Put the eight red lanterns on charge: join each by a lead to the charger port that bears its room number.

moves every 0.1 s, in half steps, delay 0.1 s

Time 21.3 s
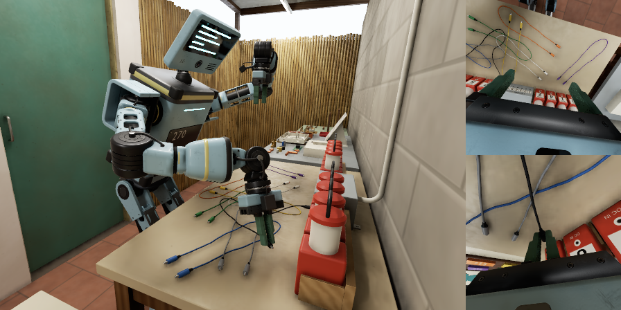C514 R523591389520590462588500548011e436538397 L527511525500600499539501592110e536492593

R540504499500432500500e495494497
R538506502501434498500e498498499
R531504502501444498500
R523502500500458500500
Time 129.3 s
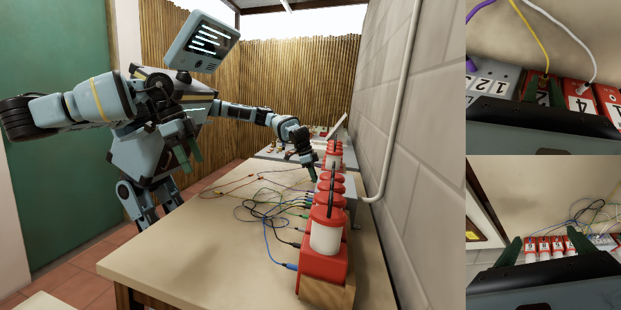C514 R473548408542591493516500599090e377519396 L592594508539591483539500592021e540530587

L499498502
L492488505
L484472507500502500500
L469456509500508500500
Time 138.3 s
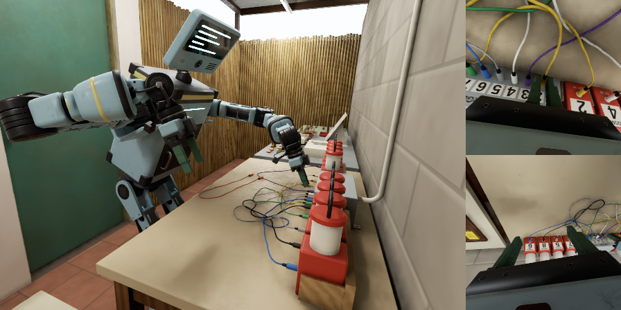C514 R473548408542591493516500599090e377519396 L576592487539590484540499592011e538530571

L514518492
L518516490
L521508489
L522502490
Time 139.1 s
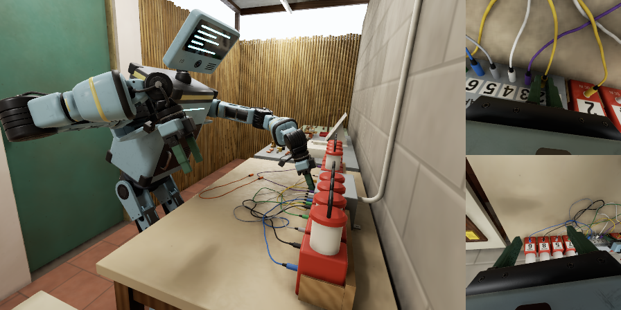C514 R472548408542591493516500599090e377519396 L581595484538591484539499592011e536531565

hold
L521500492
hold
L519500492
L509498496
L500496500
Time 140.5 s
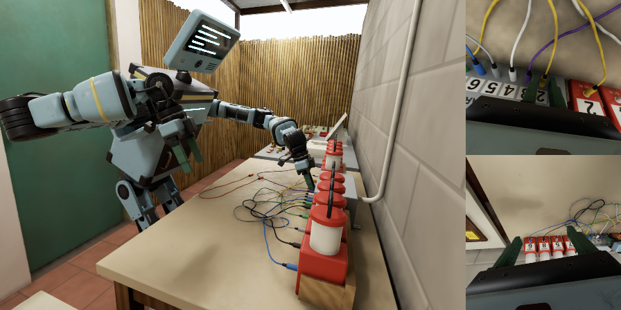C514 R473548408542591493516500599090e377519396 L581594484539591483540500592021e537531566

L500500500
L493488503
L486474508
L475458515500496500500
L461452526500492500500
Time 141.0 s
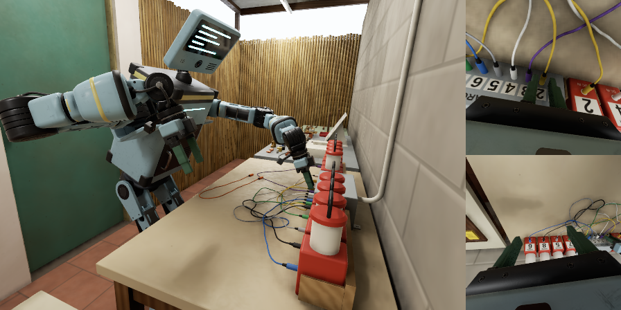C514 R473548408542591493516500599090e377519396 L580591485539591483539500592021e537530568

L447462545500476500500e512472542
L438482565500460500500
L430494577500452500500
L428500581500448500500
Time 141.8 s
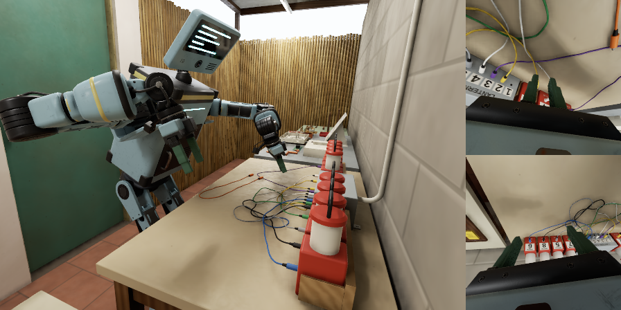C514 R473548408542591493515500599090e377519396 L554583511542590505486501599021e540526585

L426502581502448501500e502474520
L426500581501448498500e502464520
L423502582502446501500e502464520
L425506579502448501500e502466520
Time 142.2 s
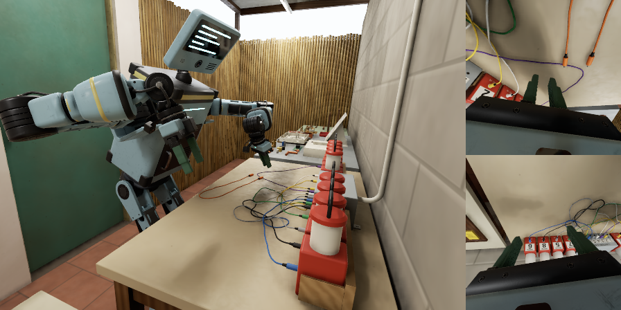C514 R473548408542591493516500599090e377519396 L538584529537590521450501587021e541522590

L436524569502462501500e499486513
L447542554502476501500e499512513
L464544537502488501500e499522509
L478534522
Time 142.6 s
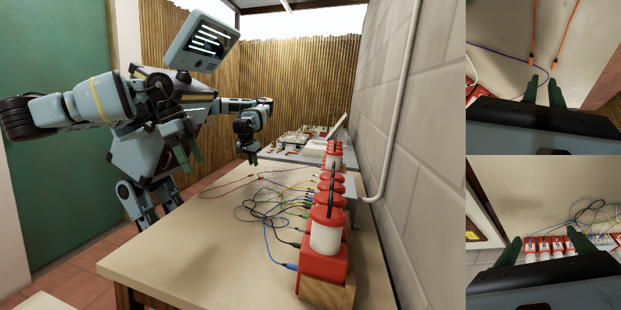C514 R473548408542591493516500599090e377519396 L524588543530590530428501569021e541519594

L490518508
L496506502
hold
hold
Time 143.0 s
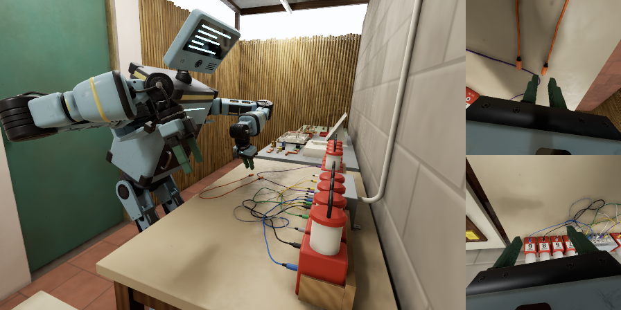C514 R473548408542591493516500599090e377519396 L521593546529590532426500568021e541522594

L503514502
L504530505
L505540508
L507540509
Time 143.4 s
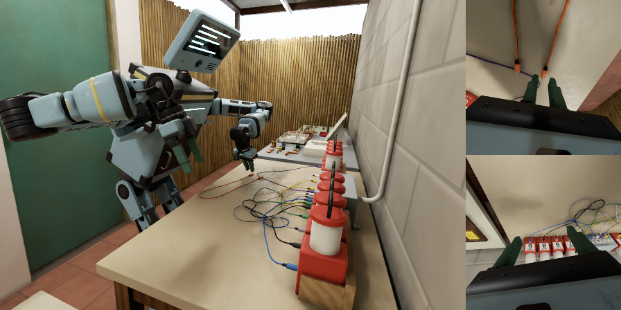C514 R473548408542591493516500599090e377519396 L522596546529590532426500568021e541524595

L508534507
L504526505
L502514504
hold
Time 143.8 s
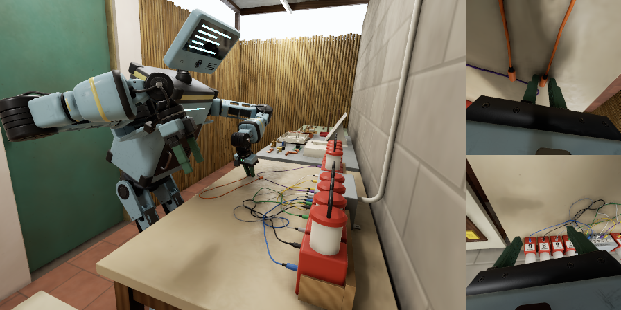C514 R473548408542591493516500599090e377519396 L523603548529590532426500568021e540528596

hold
hold
L502500501
L502496501500500500479
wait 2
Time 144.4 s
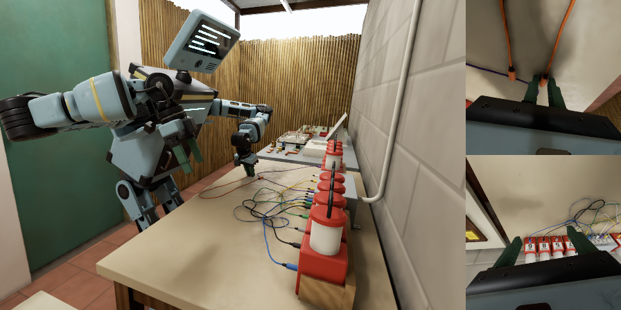C514 R473548408542591493516500599090e377519396 L523603548529590531426500568012e540528597

hold
L501498498
L502484497e503486499
L506464494e503472499
L512438488500502500500e503458502
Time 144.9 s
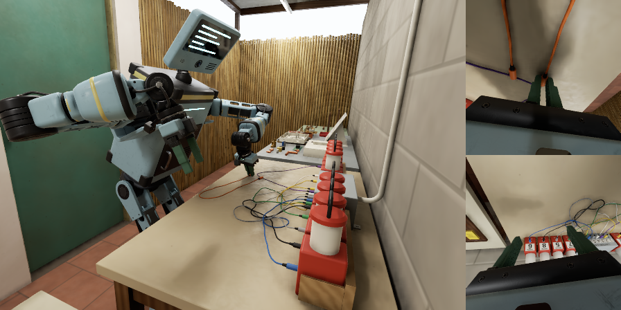C514 R473548408542591493516500599090e377519396 L523601548529590531427500568011e540527596

L520424479500508500500e503450499
L541436459500524500500e502454492
L564456440502540501500e502464485
L577478425502554501500e501476479
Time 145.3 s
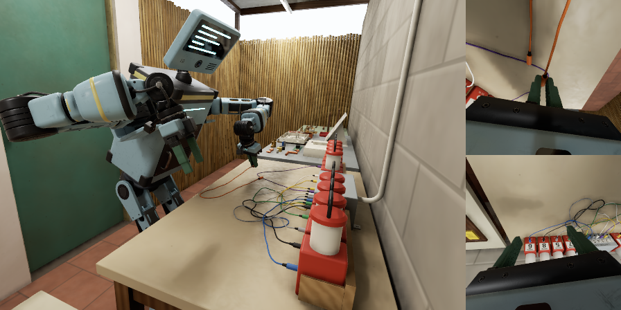C514 R473548408542591493516500599090e377519396 L528588543532591528432501574011e541518596

L584494418500560500500e501484479
L585500416498562499500e500490481
L585502416499564502500e500494481
L585500413499566502500e500496481
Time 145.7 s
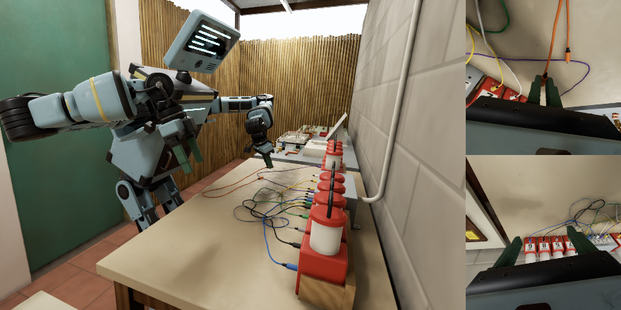C514 R473548408542591493516500599090e377519396 L546585526540590514468499595011e541514591

L584502415498564499500e500502477
L582500414498564499500e499504474
L580502417498562499500e500510469
L574516428497548501500e498520464
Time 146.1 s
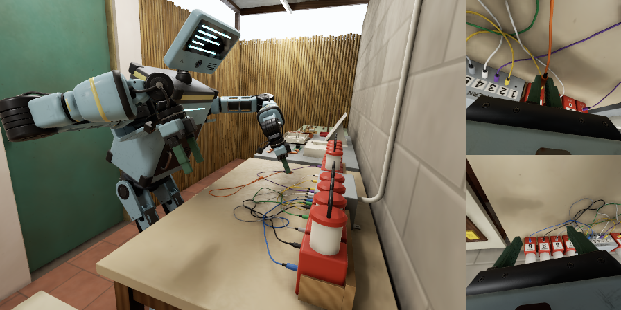C514 R473548408542591493516500599090e377519396 L564585508542591495515499599011e541513585

L563530442498530499500
L548534459498514499500
L529532475
L513518489
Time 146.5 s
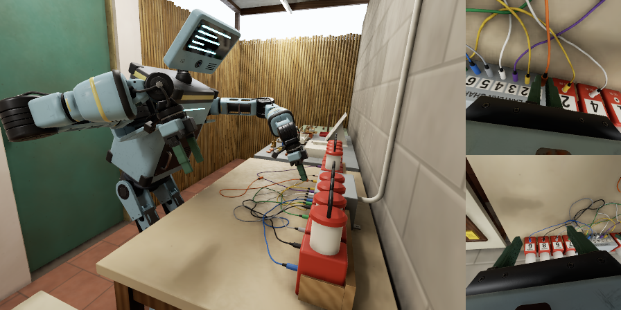C514 R473548408542591493516500599090e377519396 L577590495539591484539499592011e540519577

hold
hold
L500502500
hold
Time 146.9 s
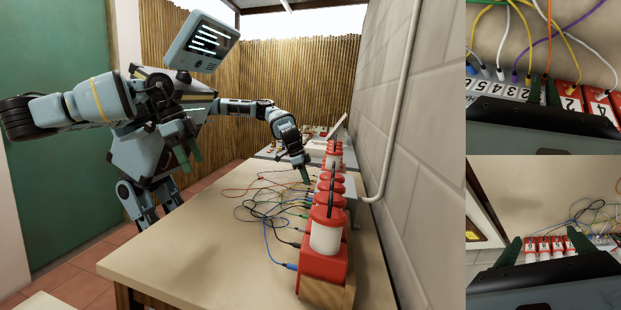C514 R473548408542591493516500599090e377519396 L579592494539590483539500592011e540520575

L505506499
L512512496
L519514492
L521510492500502500500
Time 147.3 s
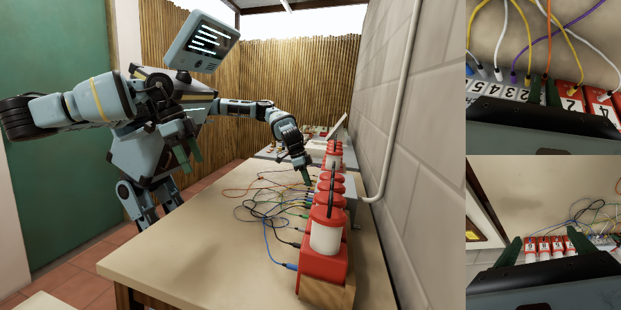C514 R473548408542591493516500599090e377519396 L581594493539591483539500592011e539521574

L522504490
L521500489
L524498491
L527498490
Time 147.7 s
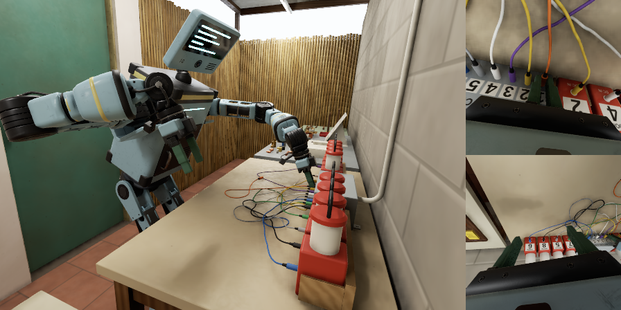C514 R472548408542591493516500599090e377519396 L584595492538591484540500592011e539524571

L527498490
hold
hold
L517500494
L508498498
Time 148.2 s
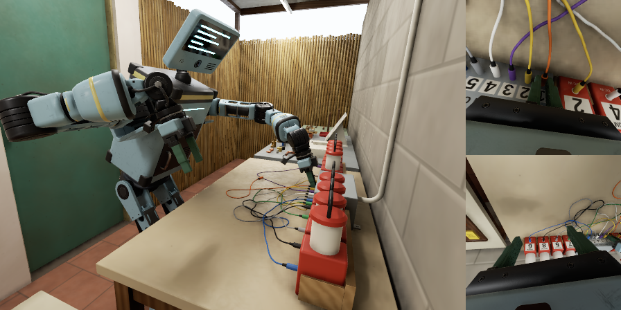C514 R472548408542590493515500599090e377519396 L585594491537592484540499592011e538524569

L499496502e504488512
L498496503
hold
hold
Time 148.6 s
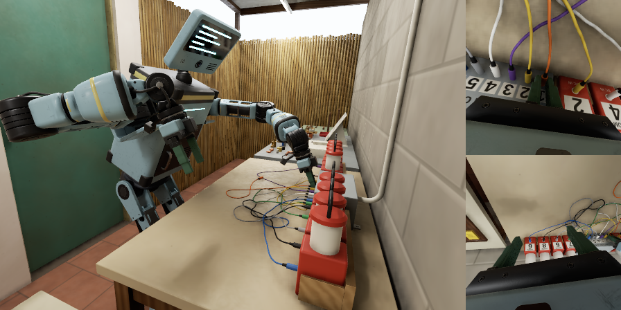C514 R473548408542591493516500599090e377519396 L585594491539591483540500592011e539523571

L499496502500498500510
hold
L497498501
hold
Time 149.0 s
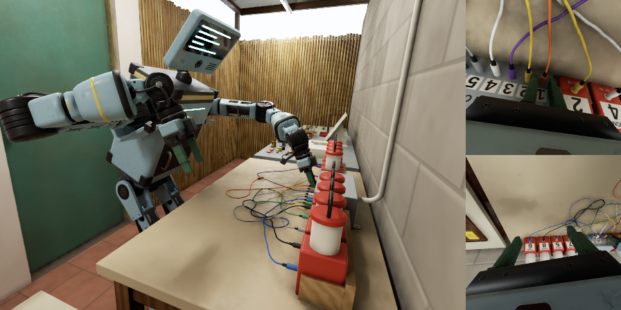C514 R473548408542591493516500599090e377519396 L585594491539590483539500592021e539523571

L497498501
L493486503
L483470509
L468454518500494500500
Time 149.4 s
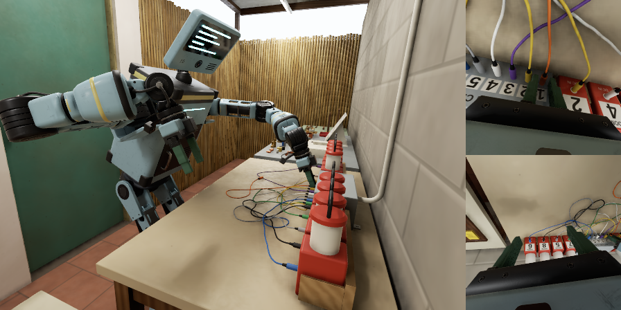C514 R473548408542591493516500599090e377519396 L584593491539590483539500592021e539522572

L454450531500482500500
L438466549500462500500e504462533
L425486567502442501500e502470527
L420498576502432501500e502482524
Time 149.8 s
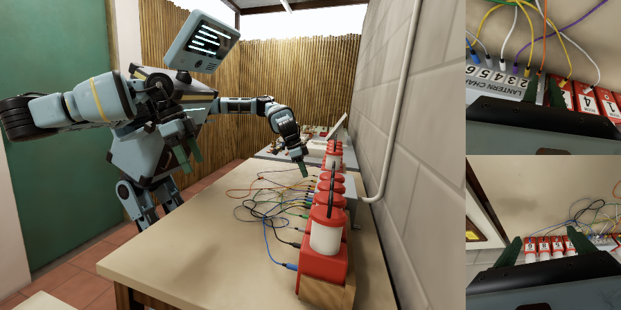C514 R473548408542591493515500599090e377519396 L575584498541590489526500597021e540515579

L418502579500430500500e502494520
L416500578501430498500e501498517
L413502579502430501500e501500514
L413502576502428501500
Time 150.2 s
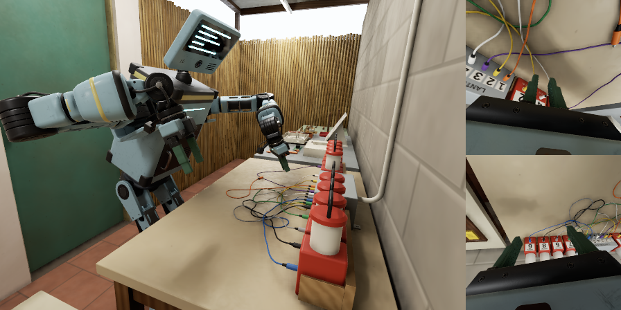C514 R473548408542591493515500599090e377519396 L557583514542590509476501597021e540512584

L415504575502430501500
L421524569502444501500
L430540558502462501500
L450544540502480501500e501528510
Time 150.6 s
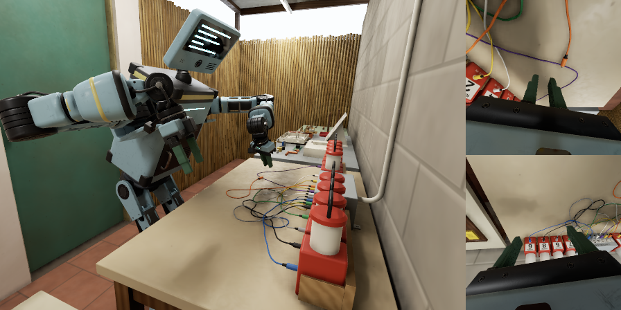C514 R473548408542591493516500599090e377519396 L540585530533591527435501576021e541515587

L473536521e501516503
L488522509500498500500
hold
hold
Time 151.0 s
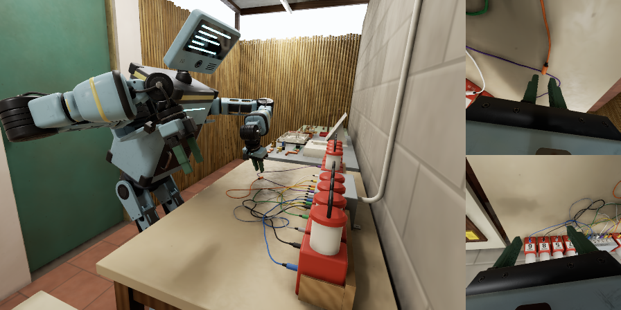C514 R473548408542591493516500599090e377519396 L532593536530590530428500569021e541520589

hold
L502514501
L505530503
L508540507
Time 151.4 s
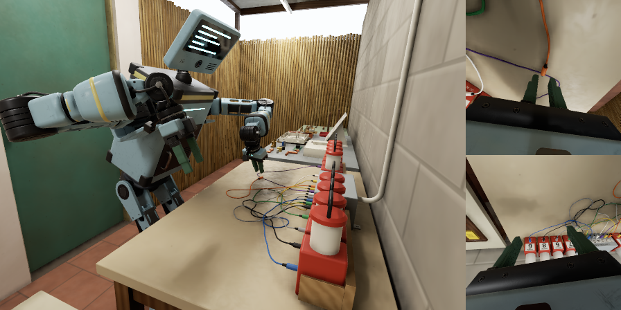C514 R473548408542591493516500599090e377519396 L532595536530590531428500569021e541520589

L508540507
L506534506
L506524506
L502514504
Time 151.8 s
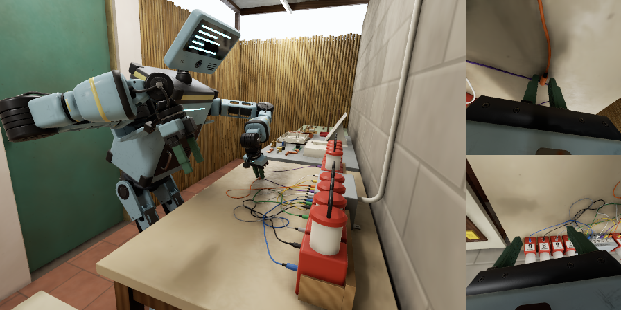C514 R473548408542591493516500599090e377519396 L534602537530590531428500569021e541525589

hold
L500502500
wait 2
L500500500
L500498500500502500479
L500496500
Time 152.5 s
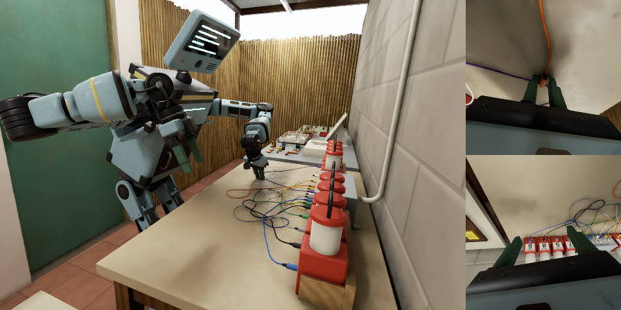C514 R473548408542591493516500599090e377519396 L534603538530590531428500569018e541526590

L500498500500500500500
hold
hold
hold
L504484500e501484503
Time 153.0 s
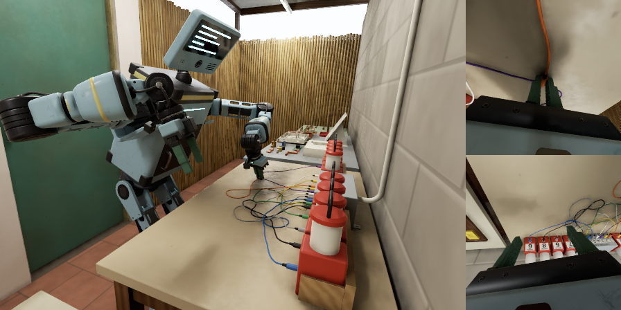C514 R473548408542591493516500599090e377519396 L534603538530590530428500570011e541526590

L508464502e502472508
L514442504500502500500e501464517
L523428504500506500500e500456523
L549432508500520500500e498452538
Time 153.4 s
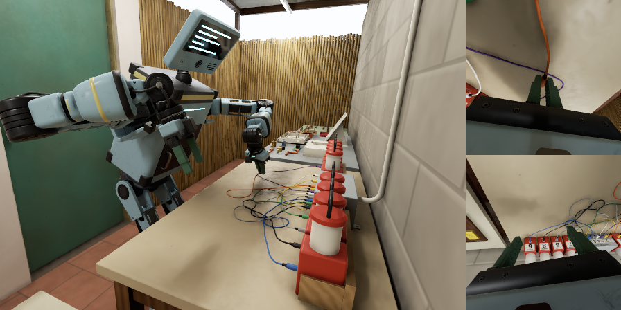C514 R473548408542591493516500599090e377519396 L536594538530590530429501571011e541521592

L574452516502536501500e495462555
L595476520502552501500e492474565
L604492520500560500500e487484572
L606500521500564500500e485494572
